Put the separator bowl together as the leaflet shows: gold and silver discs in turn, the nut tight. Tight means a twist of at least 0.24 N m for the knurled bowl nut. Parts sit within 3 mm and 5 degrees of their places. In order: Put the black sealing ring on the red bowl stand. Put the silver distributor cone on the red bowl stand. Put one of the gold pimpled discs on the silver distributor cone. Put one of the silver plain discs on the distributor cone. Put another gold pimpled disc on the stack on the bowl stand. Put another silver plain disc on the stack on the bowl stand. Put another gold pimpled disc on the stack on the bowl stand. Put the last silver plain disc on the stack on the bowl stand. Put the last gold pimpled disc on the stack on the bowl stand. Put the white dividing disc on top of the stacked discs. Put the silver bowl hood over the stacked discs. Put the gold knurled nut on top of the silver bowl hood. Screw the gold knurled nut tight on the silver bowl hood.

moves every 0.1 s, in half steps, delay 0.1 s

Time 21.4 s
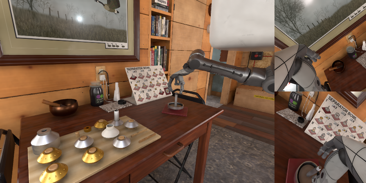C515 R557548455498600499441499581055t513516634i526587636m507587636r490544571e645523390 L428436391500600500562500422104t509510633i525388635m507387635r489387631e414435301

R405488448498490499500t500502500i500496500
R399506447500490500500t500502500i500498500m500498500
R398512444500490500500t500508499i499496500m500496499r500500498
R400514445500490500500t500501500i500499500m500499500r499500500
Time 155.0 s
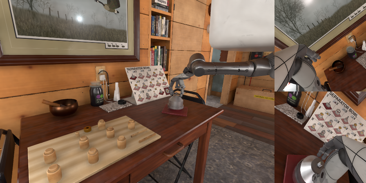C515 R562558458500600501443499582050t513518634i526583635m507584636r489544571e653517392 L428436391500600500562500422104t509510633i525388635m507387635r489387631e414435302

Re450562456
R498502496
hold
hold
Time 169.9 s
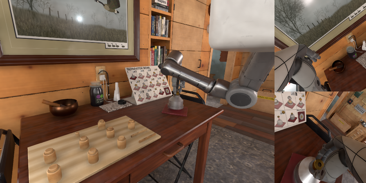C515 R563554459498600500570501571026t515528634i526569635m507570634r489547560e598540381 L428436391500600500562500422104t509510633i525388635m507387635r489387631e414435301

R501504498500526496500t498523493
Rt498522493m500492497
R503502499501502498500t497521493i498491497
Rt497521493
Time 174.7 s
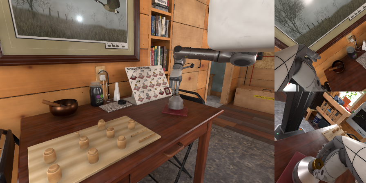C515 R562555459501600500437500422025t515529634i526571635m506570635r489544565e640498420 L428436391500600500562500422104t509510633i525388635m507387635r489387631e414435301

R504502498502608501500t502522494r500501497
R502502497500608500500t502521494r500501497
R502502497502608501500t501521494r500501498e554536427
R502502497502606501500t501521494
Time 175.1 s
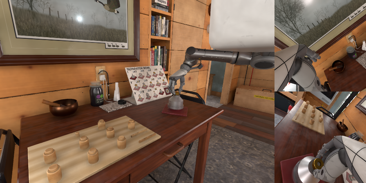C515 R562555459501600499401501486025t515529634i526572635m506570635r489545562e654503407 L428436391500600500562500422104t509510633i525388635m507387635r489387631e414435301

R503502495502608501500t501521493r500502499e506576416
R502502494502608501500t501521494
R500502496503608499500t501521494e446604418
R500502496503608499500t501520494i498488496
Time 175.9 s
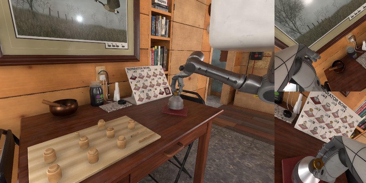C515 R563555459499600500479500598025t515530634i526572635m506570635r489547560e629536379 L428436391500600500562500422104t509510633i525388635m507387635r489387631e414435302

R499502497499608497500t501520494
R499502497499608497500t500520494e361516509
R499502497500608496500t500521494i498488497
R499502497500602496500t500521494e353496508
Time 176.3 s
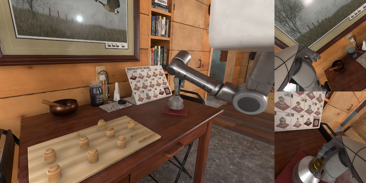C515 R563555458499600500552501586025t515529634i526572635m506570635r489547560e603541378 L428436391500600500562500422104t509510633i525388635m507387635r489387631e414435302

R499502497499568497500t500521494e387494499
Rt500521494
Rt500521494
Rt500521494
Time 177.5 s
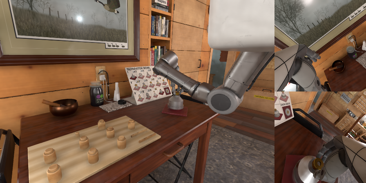C515 R563555458500600500572500569030t515527634i526575636m506572635r489547560e593542374 L428436391500600500562500422104t509510633i525388635m507387635r489387631e414435302

R503500499502392501500r500499506
R502500501501392503500i500502500m501503500r500499506
R502500501501392503500r500499506e631478518
R502500501501390503500i500499500r500498505
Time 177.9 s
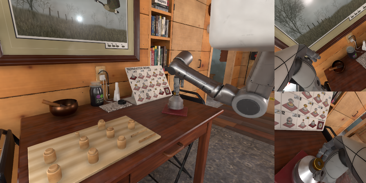C515 R563555458502600500505500600038t514524634i526579636m506577635r489546566e619541374 L428436391500600500562500422104t509510633i525388635m507387635r489387631e414435301

R503500499500390504500r500498504
R503498499500392504500
R502498501500392504500
R502498501498392503500
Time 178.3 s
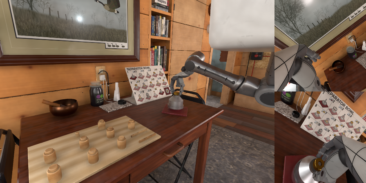C515 R563555458502600501434501575038t514524634i526578636m507577635r489543571e643528384 L428436391500600500562500422104t509510633i525388635m507387635r489387631e414435302

R502498501498392503500e560404591
R500498500497392505500
R499496502497392505500e497422593
R499494502498394503500
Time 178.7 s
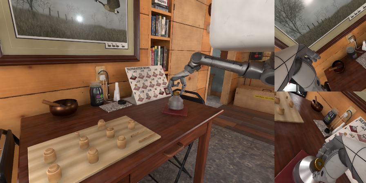C515 R563555459501600501400501508038t514524634i526578636m507577635r489543571e651510402 L428436391500600500562500422104t509510633i525388635m507387635r489387631e414435302

R498496499499392502500
R498496499497392501500
R498496499497392501500
R498496499497392501500
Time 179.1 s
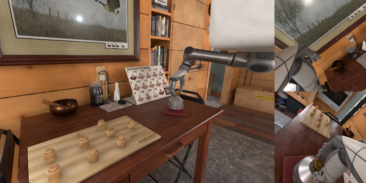C515 R562555459500600501422500437038t514524634i526578636m507577635r489543571e640502417 L428436391500600500562500422104t509510633i525388635m507387635r489387631e414435302

R497496498498398499500
R497496498498432499500
Re472484522
hold
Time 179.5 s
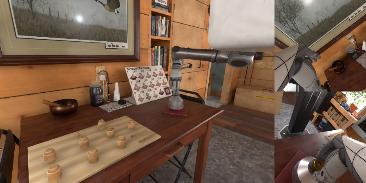C515 R562555459499600500469499405038t514524634i526578636m507577635r489543571e629498425 L428436391500600500562500422104t509510633i525388635m507387635r489387631e414435302

R503500499501500498500
hold
Rt500502500i500497500m500499501
Rt501506500i500494500m500496501
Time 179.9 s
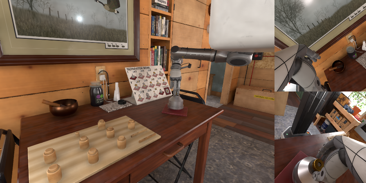C515 R562555459500600500470500405038t514524634i526578636m507577635r489543571e629497425 L428436391500600500562500422104t509510633i525388635m507387635r489387631e414435301

Ri500494500m500495500
Rt501505500i500494500m500494500
Rt500500499i500494500m500494500
Ri499499500m500495500
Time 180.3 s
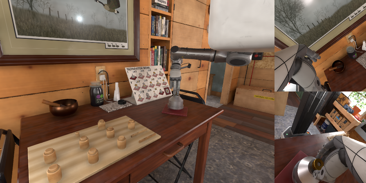C515 R562555459500600500469500405029t515527635i526572636m507572636r489543571e629497425 L428436391500600500562500422104t509510633i525388635m507387635r489387631e414435301

Rt500503499i499497499m500499499
R501500498t501513498i499494498m500497498r500500499
Rt502521496i499490497m499493497r500500497
Rt502524493i498488496m499490496
R501500498500508500500t502523493r500500497
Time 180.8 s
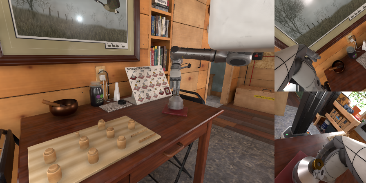C515 R562555459500600500469500405026t515528634i526571636m506570635r489543569e629497425 L428436391500600500562500422104t509510633i525388635m507387635r489387631e414435301

R502500497500542500500t502520495i498489497m500492497r500500497
R502500497500580500500t501516496i499490497m500493497r500500497
R502500497500602500500t501518495i499489497m500492497r500500497
R504500498500608500500t501521494i499488497m500491497r500501497
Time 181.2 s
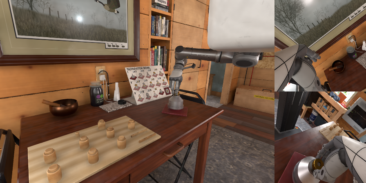C515 R562555459501600500430500428026t515528634i526571636m507570635r489543565e639500419 L428436391500600500562500422104t509510633i525388635m507387635r489387631e414435301

R504500498502608501500t502523493i498487496m500490496r500501497
R504500498502606501500t502523493r500501497e565530428
R503502495502606501500t501522493r500501498
R503502495502606501500t501522493e529556421
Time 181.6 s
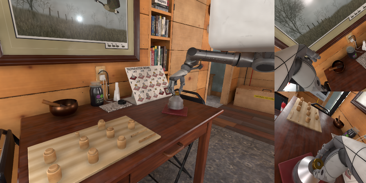C515 R562555459501600499400501495025t515529634i526571636m507570635r489545561e652505405 L428436391500600500562500422104t509510633i525388635m507387635r489387631e414435301

R503502495502606501500t501522493r500502499
R502502494502608501500t501522494e473590416
R502502494503608499500t501521494
R502502494503608499500t501521494
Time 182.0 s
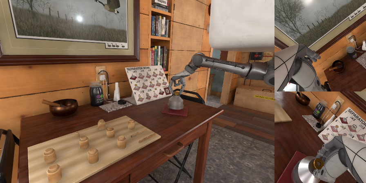C515 R563555459500600499424500565025t515529634i526571636m507570635r489547560e649522389 L428436391500600500562500422104t509510633i525388635m507387635r489387631e414435302

R502502494501608498500t501521494
R500502493501608498500t501521494
R500502493502608497500t501521494
R499502494500608496500t501521494
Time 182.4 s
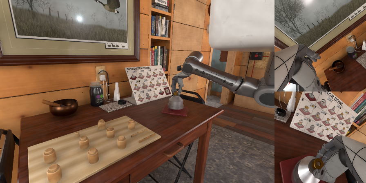C515 R563555459499600500489500599025t515529634i527571636m507570635r489547560e628537377 L428436391500600500562500422104t509510633i525388635m507387635r489387631e414435302

R499502494499608497500t501521494
R499502494499608497500t501522493
R499502494499608497500t501522493e363500517
R498500496499600497500t501522493e367490519
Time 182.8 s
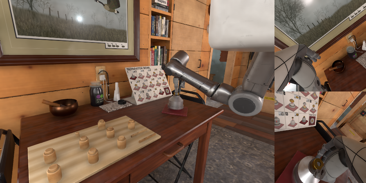C515 R563555458499600500560501580025t515529634i527571636m507570635r489547560e601542376 L428436391500600500562500422104t509510633i525388635m507387635r489387631e414435302

R498500496499566497500t501522493
Rt501522494
Rt501522494
Rt501522494
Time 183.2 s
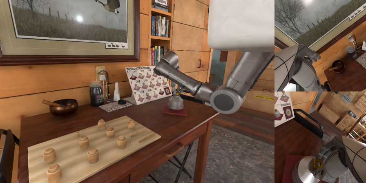C515 R563555458500600500580500559025t515529634i527571636m507570635r489547560e590541377 L428436391500600500562500422104t509510633i525388635m507387635r489387631e414435301

R499502497498502499500t501516496i498490498m500493498
R499502497498504499500t500506499i499497499m500497499e482496503
R499502497500508500500t500499500i500501500m500501500e475496498
R499502497500508500500e475498498
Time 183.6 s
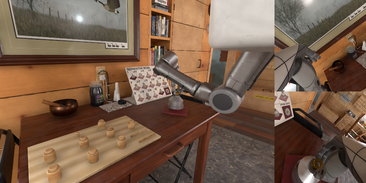C515 R563555458500600500582500557027t515528634i527572636m507571635r489547560e587540377 L428436391500600500562500422104t509510633i525388635m507387635r489387631e414435301

R499502497500498500500t500499500e488500500
R501502498500460500500t500499500i500500499m500500499e533508493
R503502499500420500500t500497500i500502500m500502500
R504500500502398501500t499495500i499505500m500506500r500499503
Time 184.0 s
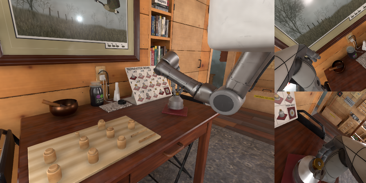C515 R563555458501600500565500576030t515527634i527574635m507573635r489547560e594542374 L428436391500600500562500422104t509510633i525388635m507387635r489387631e414435302

R503500499501392503500t499497500i499505500m500506500r500499506e625500494
R503500499501390503500i499503500m500504500r500499506
R503502499501390503500m500501500r500499506
R502500501501392503500i500499500r500498505
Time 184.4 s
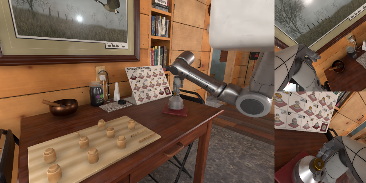C515 R563555458501600500495500600039t514524634i526579636m507578635r489545567e619540374 L428436391500600500562500422104t509510633i525388635m507387635r489387631e414435301

R502498501501392503500r500498504
R502498501500390504500
R503500499498390503500
R502498501498392503500
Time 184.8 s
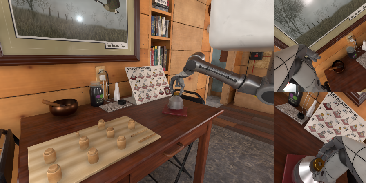C515 R563556459502600500427501568038t514524634i526578636m507578635r489543571e643528384 L428436391500600500562500422104t509510633i525388635m507387635r489387631e414435301

R502498501498394503500
R500496500497392505500e532406594
R500496500497392505500
R497496501498392503500
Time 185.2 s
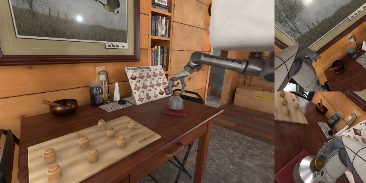C515 R562556459501600501400501499038t514524634i526578636m507578635r489543571e651510402 L428436391500600500562500422104t509510633i525388635m507387635r489387631e414435301

R500496500498392503500e447452587
R498496499498392503500
R497496498497392501500
R497496498498392499500
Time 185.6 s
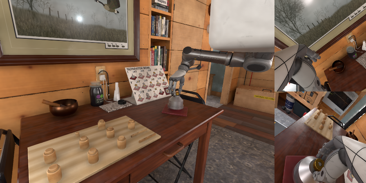C515 R562556459499600501428500430038t514524634i526578636m507578635r489543571e640502417 L428436391500600500562500422104t509510633i525388635m507387635r489387631e414435302

R497496498498398499500
R499498497498434499500e444472540
R501496498499472497500
R503498499
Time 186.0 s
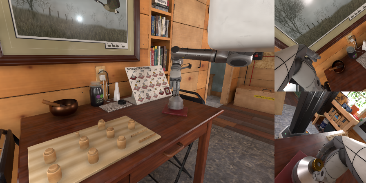C515 R562555459500600500469500405038t514524634i526578636m507578635r489543571e629497425 L428436391500600500562500422104t509510633i525388635m507387635r489387631e414435301

R501500498500500500500
hold
Rt500502500i500497500m500498500
Rt501505500i500494500m500495500
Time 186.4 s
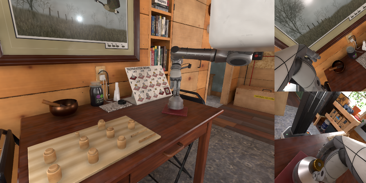C515 R562555459500600500469499405037t514524634i526577636m507578635r489543571e629497425 L428436391500600500562500422104t509510633i525388635m507387635r489387631e414435301

Rt501505500i500494500m500495500
Rt501505500i500494500m500495500
Rt500499500i500494500m500495500
Rt500499500i500499500m500495500
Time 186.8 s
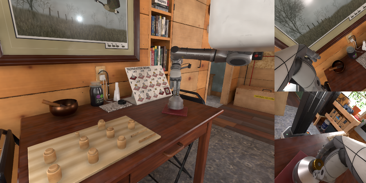C515 R562555459500600500469499405029t514526635i526571636m507571636r489543571e629497425 L428436391500600500562500422104t509510633i525388635m507387635r489387631e414435301

R499500497m500495500
Rt501508498i499495498m500499499
Rt502516497i499490498m500496498r500501498
Rt502519495i498489497m499494497r500500497
R501500498500506500500t501517496r500500497
R501500498500542500500t501516496r500500497
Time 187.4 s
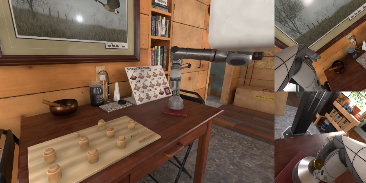C515 R562555459500600499468499405026t515528634i526571636m506570635r490544568e629497425 L428436391500600500562500422104t509510633i525388635m507387635r489387631e414435301

R501500498501580498500t501516496r500500497
R503500499500602500500t501517496i498489497r500500497
R503500499502606501500t501519495i498488497m500493497r500500497
R504500498502608501500t502521494i498487496m500491497r500501497
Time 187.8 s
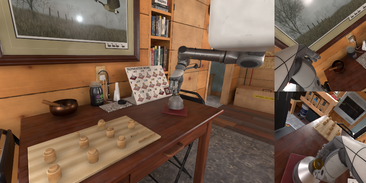C515 R562555459501600500418500442026t515528634i526571636m506570635r490544565e643500416 L428436391500600500562500422104t509510633i525388635m507387635r489387631e414435301

R504502498502608501500t501522494i498486496r500501497
R504502498502608501500t501522494e555538426
R502502497502608501500t501522494m500491496r500501498
R503502495502608501500t501521494e504576417
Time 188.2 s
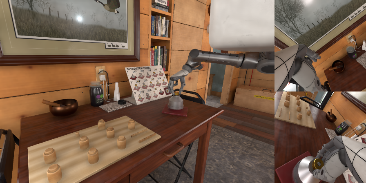C515 R562555459501600499401501514025t515529634i526571636m506570635r489545562e654508402 L428436391500600500562500422104t509510633i525388635m507387635r489387631e414435301

R503502495502606501500t501521494r499501499
R503502495503608499500t501521493r499501499e441600417
R502502494504608498500t501521493
R502502494501608498500t501521494
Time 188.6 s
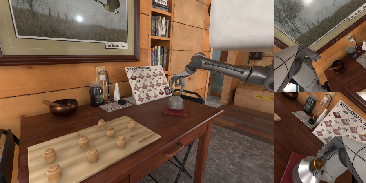C515 R563555459499600500438500578025t515529634i526571636m507570635r489546560e645527385 L428436391500600500562500422104t509510633i525388635m507387635r489387631e414435302

R502502494501608498500t501521494i498485495
R502502494500608496500t500521494
R500502496500608496500t500521494
R499502494499608497500t500521494i497485496
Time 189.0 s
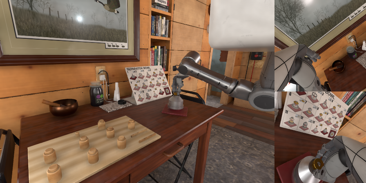C515 R563555459499600500508500600025t515529634i527571636m507570635r488546560e621539377 L428436391500600500562500422104t509510633i525388635m507387635r489387631e414435302

R500502493499608497500t500521494i497486496
R499502494499608497500t500521494e367500519
R499502494500600496500t500521494e369490518
R499502494498566496500t500521494
